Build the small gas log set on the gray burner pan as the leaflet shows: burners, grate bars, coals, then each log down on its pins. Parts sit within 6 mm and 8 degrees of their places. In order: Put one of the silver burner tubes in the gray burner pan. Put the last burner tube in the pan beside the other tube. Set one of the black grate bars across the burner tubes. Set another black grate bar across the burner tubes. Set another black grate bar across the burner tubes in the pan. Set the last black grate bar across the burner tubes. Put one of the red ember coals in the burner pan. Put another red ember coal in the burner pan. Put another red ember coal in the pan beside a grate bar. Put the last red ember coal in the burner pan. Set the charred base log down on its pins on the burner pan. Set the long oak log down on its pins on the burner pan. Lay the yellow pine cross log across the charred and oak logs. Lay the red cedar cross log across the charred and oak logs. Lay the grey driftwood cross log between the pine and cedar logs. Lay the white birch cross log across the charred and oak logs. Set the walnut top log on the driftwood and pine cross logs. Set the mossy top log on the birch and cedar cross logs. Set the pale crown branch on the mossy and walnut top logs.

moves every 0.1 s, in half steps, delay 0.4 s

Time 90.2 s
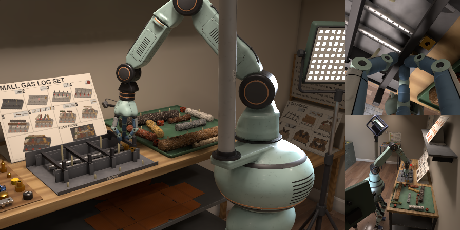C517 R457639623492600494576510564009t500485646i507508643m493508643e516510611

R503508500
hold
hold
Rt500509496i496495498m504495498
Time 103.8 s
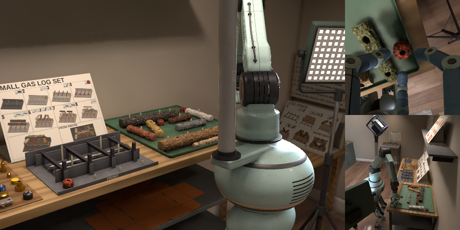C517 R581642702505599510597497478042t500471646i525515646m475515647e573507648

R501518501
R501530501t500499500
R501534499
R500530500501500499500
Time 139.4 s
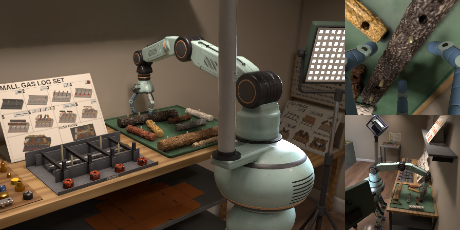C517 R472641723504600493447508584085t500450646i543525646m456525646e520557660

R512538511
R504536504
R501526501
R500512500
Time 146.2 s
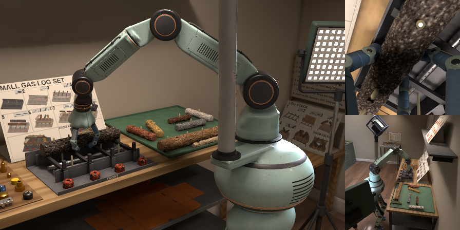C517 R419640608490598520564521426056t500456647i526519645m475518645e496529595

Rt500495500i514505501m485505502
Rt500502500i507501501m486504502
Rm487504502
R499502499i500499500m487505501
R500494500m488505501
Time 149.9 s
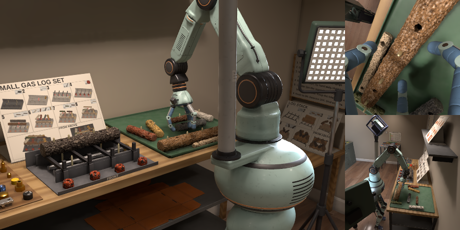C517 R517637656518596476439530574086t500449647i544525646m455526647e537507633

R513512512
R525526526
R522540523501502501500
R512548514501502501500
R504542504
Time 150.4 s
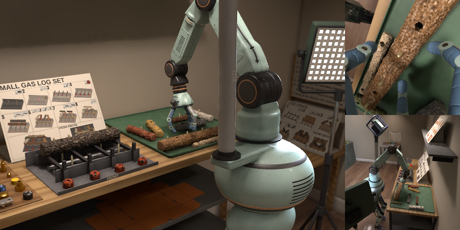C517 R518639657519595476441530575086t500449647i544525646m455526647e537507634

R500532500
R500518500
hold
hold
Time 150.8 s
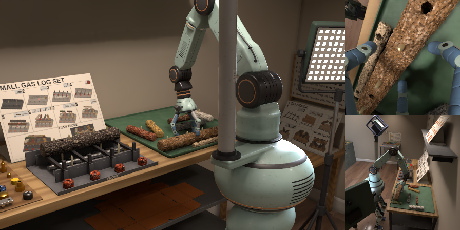C517 R522647661518595476442530576086t500449647i544525646m455526647e536512640

Rt500506500i494497500m506497500
Rt500512500i489494500m511494500
hold
Rt500501499i494497500m506497500
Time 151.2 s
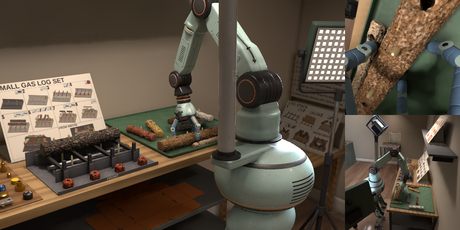C517 R522651661518596477442529576086t500449647i544525646m456525646e535515642

Rt500502499
Rt500508498i492494498m509495498
Rt500514497i486491496m515491496
hold
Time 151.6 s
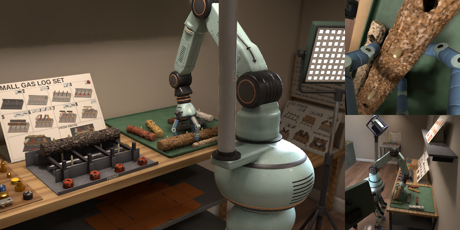C517 R523651661518596477442529576073t500454647i538521646m462522646e535515642

R500496500t500517497i486490496m514490496
R500482500t500518497i488490496
R499466499
R490444493
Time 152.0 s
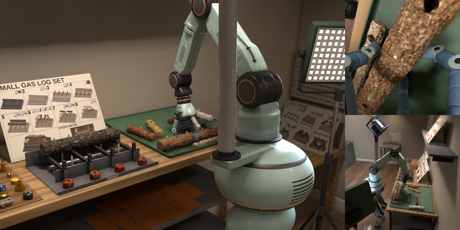C517 R523652661518596477442529576062t500456646i530520646m470520645e535515642

R478426483
R452424464i493489497m508488496
R428432446499498499500
R410446435
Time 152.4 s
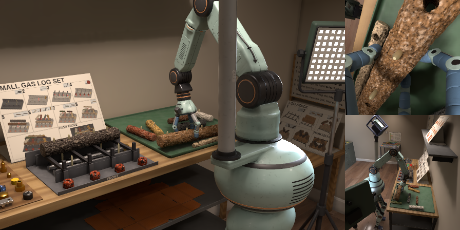C517 R522647661518596477441529576056t500457647i525520645m474521645e536513641

R406456431
R403466428500500500500
R403472428i494489497m507487496
R400478426
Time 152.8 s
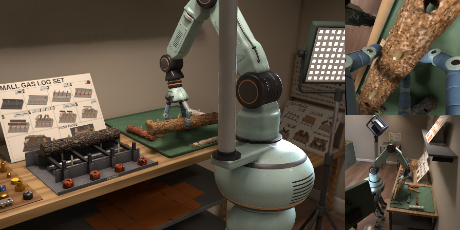C517 R510632652518596477441529575056t500457647i525520645m474521645e537504629

R399482427497498500500
R399486427
R399490427500500500500
R400494426
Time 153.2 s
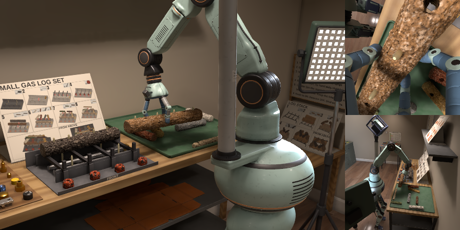C517 R489625636519596477441529575056t500457647i525520645m474521645e531503619

R399496424499498501500
R397500426
R400506428m506486496
R406512431
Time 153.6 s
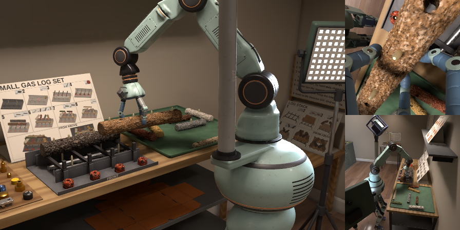C517 R467622620519595478440530574056t500457647i525520645m474521645e521507613

R412516436
R427522447
R444526460i495488497
R466526478501498501500
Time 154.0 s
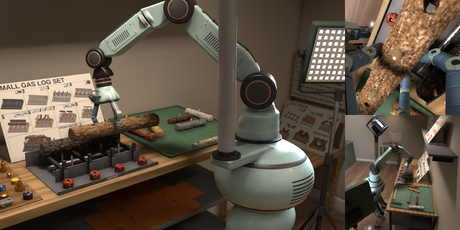C517 R445622604519595477439530574056t500457647i525520645m474521645e508516605

R484522488
R494512497
hold
hold
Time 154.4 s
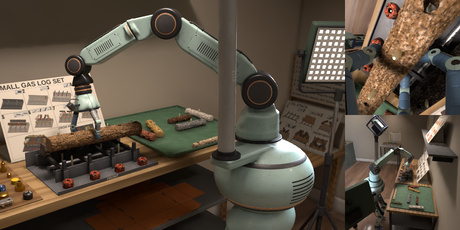C517 R431627593519595477439530573056t500457647i525520645m474520645e497529600

hold
R504500498500502497500
R507504498500502494500
R506512500501500496500
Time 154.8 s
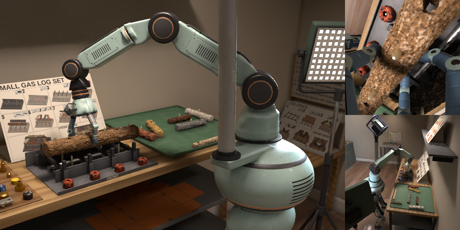C517 R429630592519596478438529573056t500457647i525520645m474520645e495532599

R501522501i496488498
R500530500501500499500
R500534500
R500528500
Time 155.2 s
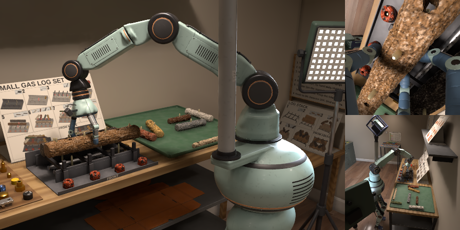C517 R430631592521595478440530574056t500457647i525520645m474520645e495532599

R501520501
Rm505486497
R500500500
hold
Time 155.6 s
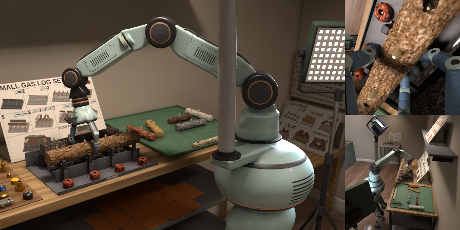C517 R430638592522595479440530574056t500456647i525519645m474520645e493536599

hold
R501500499t500509499i498495499m503494499
Rt500501500i500500501m501500500
Rt500498500i502501500m498501500
R500500500t500496500i504501500m496501500
Rt500490499i515506500m486505500
Rt500489499i520507500m481506500
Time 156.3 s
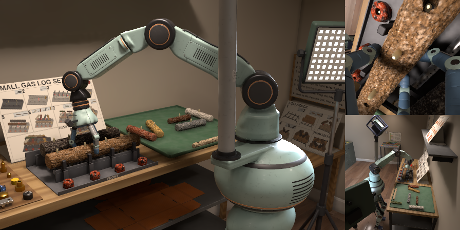C517 R430640592522595479440530574056t500456647i525519645m474520645e492537599

Rt500495500i522508501m484504501
Rt500502500i520506500m492501501
Ri516505500
Ri501500500m501499500
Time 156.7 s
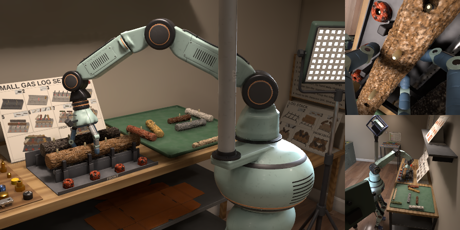C517 R431640592522595479440530574065t500452647i528521645m470523646e492537599

Ri494498501
Ri492497501
hold
hold
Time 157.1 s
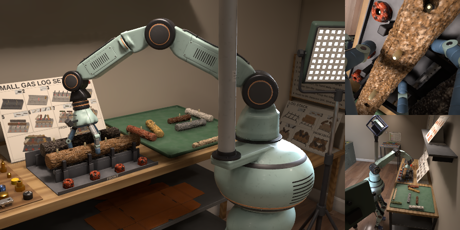C517 R431640592522595479440530574091t500447647i549528646m455526646e492537599

hold
R500496500
R500488500
R500476500
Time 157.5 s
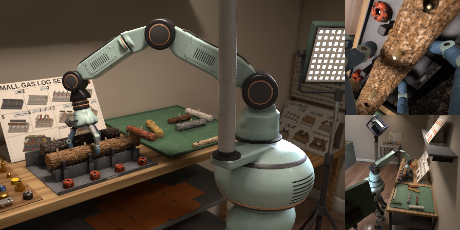C517 R431640592522595479440530574086t500449646i545526647m456526646e492537599

R505456507501504499500
R511434521504510498500
R523426543507522498500
R539432570511538497500
R551448592515550495500
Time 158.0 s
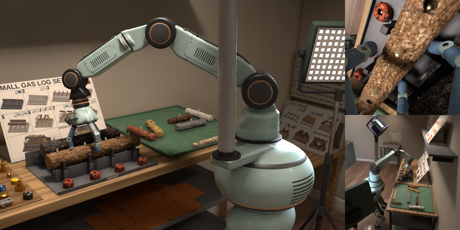C517 R431637592522595479440530574086t500449646i544525647m456526646e493536599

R557468603518556495500
R560484606518558495500
R562494610517560496500
R559504608515558498500
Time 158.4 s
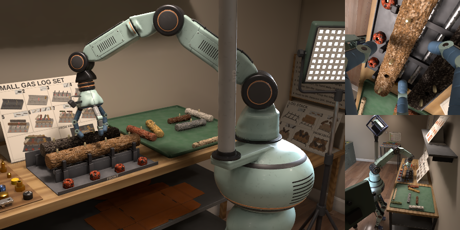C517 R436623601519596480454527585086t500449646i544525647m456526646e501524602

R561510609515558498500
R562516607515558498500
R560520606514558499500
R557522603514558499500
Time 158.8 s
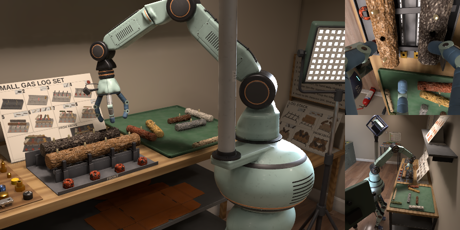C517 R447618621515598484490517598086t500449646i544525647m456526646e512514611

R557528603513558501500
R557534603511558502500
R556536602511558502500
R556540599511554502500
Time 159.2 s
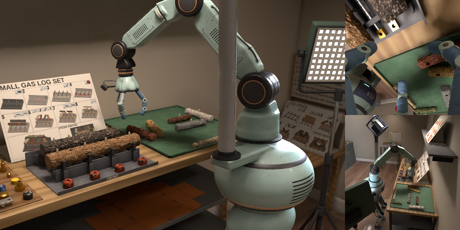C517 R462621648509599490539506592086t500449646i544525647m456526646e520511620

R551544592510550504500
R544548580507546504500
R534546563506536503500
R523540543506524503500
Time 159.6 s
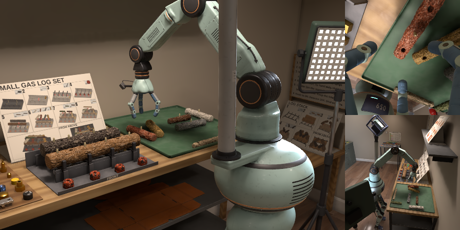C517 R473627668505600494571501570086t500449646i544525647m456526646e525513631

R512532522504512501500
R506520508
R501510501500502500500
R500502500
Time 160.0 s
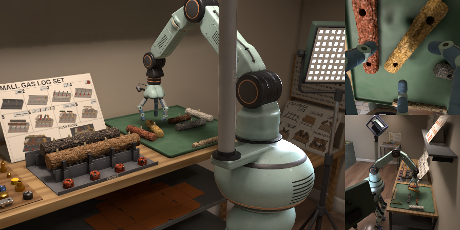C517 R484638689501600498593500537086t500449646i544525647m456526646e527519641

hold
hold
R500502500500498500500t500510500i491495500m504497500
R501508501500496500500
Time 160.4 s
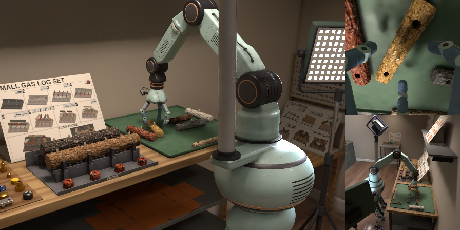C517 R486643692500600500595500531086t500449646i544525647m456526646e527521644

R501514501501496499500t500505500i496498500m504497500
R503518500501496499500t500503500i496498500m504498500
R501522499t500502500m504498500
R501524499m504498500
R500520500t500503500i496498500m504498500
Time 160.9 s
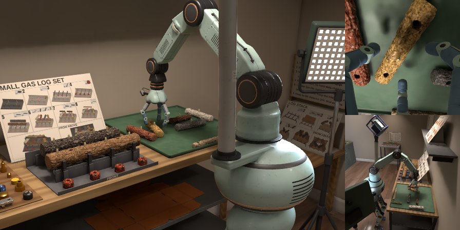C517 R486644692500600500595500532075t500456647i539522647m458524646e527522644

R500518500t500507499i492495498m508496499
R500516500t500499500i500500499m501499500
R500510500t500498500i502501500
R500504500
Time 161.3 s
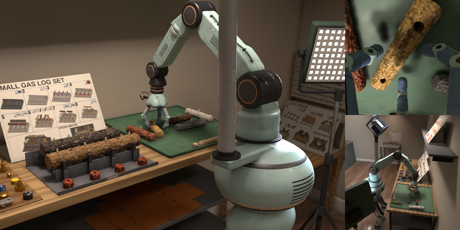C517 R486648692501600500594499534068t500459647i536521647m463522646e526524645

hold
hold
hold
Rt500512500i490494500m510494500
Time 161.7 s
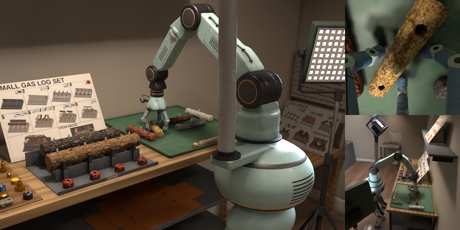C517 R486652692501600500594499534062t500461646i533519646m466520646e525526646

hold
Rt500512500i490494500m510494500
Rt500500499i499499499m501500499
Rt500503498i497497498m503497498
Rt500507497i493494496m507494496
R500492500i492494497m508494497
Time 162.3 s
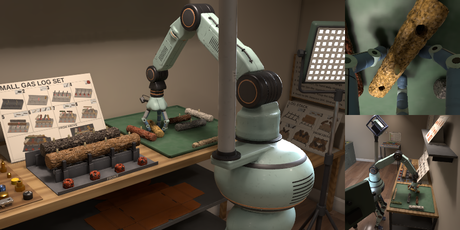C517 R486652692501600500594499534056t500465647i531518647m469518647e525526646

R500478500t500510497i492494497m508494497
R494462486500496500500t500511497i494495498m506495498
R483448465500490500500t500510497i494494498m506495498
R470440443500484500500m505494498
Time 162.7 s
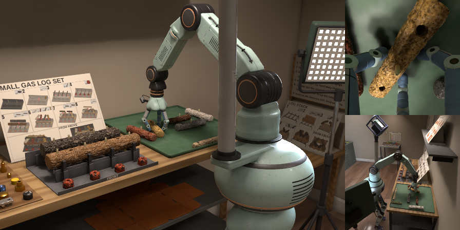C517 R486652692501600500594499534049t500467646i527516646m473517646e525526646

R461440421500478500500
R455446410500474500500
R453452406499472501500
R450456401497472500500
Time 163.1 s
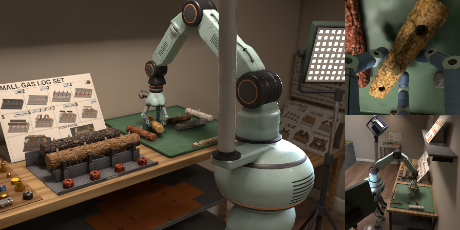C517 R485644689500600501593499537043t500467646i523516645m477516645e526521642

R450462401499472499500
R448466399499472499500i496493498m503493498
R450468398497470500500
R450472398499470501500
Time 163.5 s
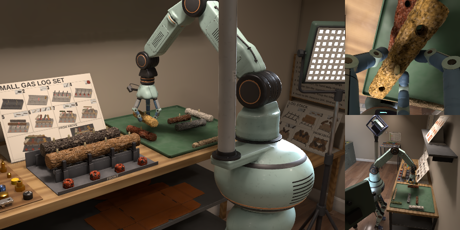C517 R477634673500600501586499551042t500467646i522516645m478516645e526511629

R453478406499474501500i495494498m505495498
R458482416499476499500
R464490430499480499500
R474500452499486501500
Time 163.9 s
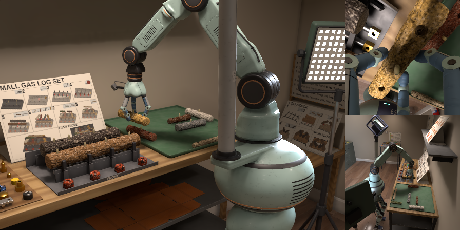C517 R466625651501600501573499569042t500467646i522515645m478515645e524507617

R484506470499492501500
R494506483499496501500
hold
hold
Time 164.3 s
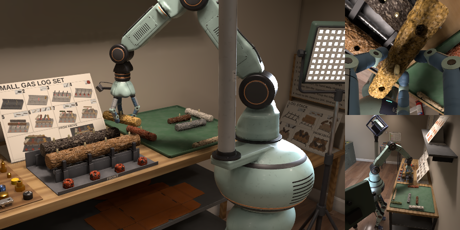C517 R456621631501600501558499582042t500467646i522515645m478516645e521506609

hold
R500504500499500501500
R500510500
R501516501500502503500i496494498m503494499
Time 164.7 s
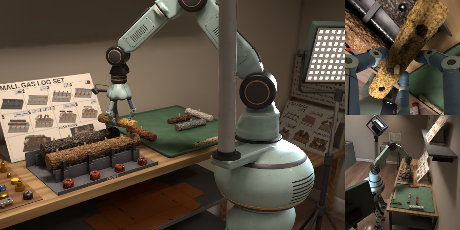C517 R453622625500600501553499585041t500467646i521515645m478516645e519507607

R501520501
R500520500499500501500
R500520500
R500516500
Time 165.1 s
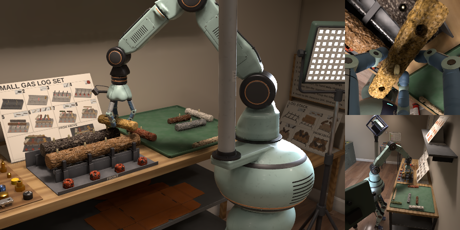C517 R452623625499600500553500585041t500467646i521515645m478516645e519507607

R500512500
R500506500
hold
hold
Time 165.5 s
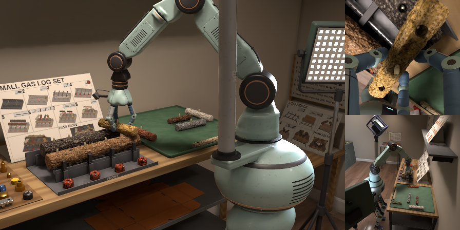C517 R453628625498600500553501585042t500467646i521515645m478516645e517508608

Rt500505499i498497499m502497499
Rt500501500i499500500m501500500
Rt500498500i502501500m498501500
Rt500496500i504502500m496502500
Rt500491500i511505501m489505501
Rt500492500i512504501m488504501
Rt500497500
hold
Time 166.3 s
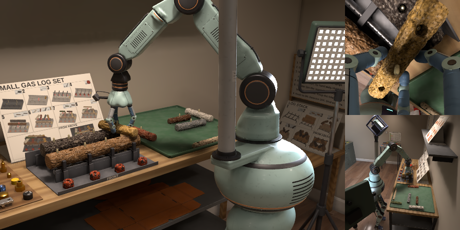C517 R453629625498600500553501585043t500466647i522516645m478516645e517509608

hold
R500498500
R500488500
R500472500i501500501
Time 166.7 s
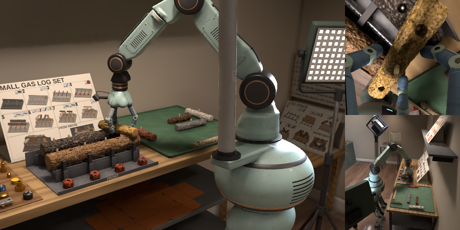C517 R453629625498600500553501585064t500458647i533520646m467520646e517509608

R502454504m499500501
R503436511
R510440531500504500500
R520462558501508499500
R530494583500510497500
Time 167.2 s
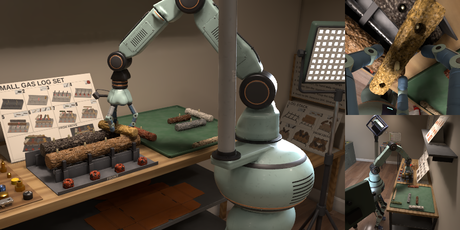C517 R453627625498600500553501585065t500459647i534521646m466521646e518508608

R536524603500512497500
R538548610500512500500
R539560609500512500500
R536564600501512499500
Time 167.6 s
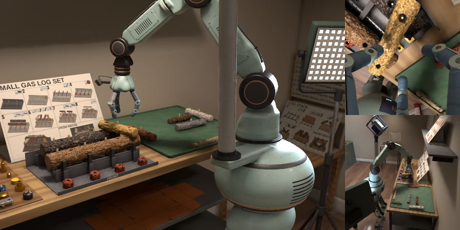C517 R455615632498600500556501583066t500459647i535521647m465521647e524503609

R533570595501510499500
R530568583503508500500
R525562568503508500500
R518548546501506499500
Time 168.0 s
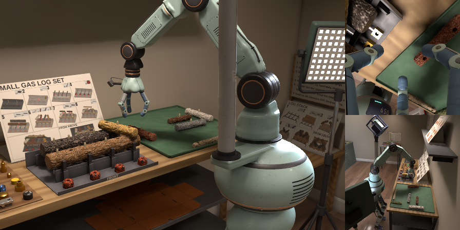C517 R463623655499600499563501578066t500459647i535521647m465521647e524508620

R510534525
R503522511
R502510504
R501502501501502501500
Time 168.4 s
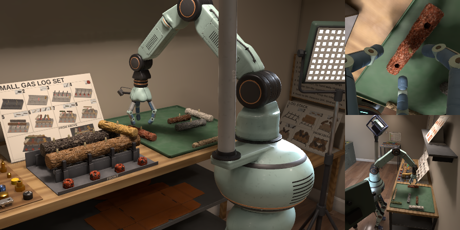C517 R470638673500600500568501573066t500459647i535521647m465521647e521517633

hold
hold
R500508500
R503518500
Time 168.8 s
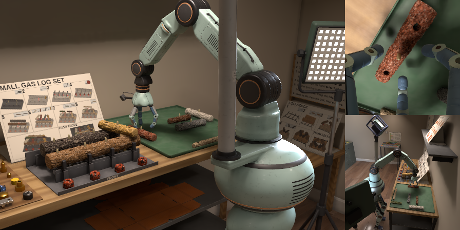C517 R471643677500600500569500572066t500459647i535521647m465521647e520521636

R503530500501502499500
R503536500
R500532500
R500522500
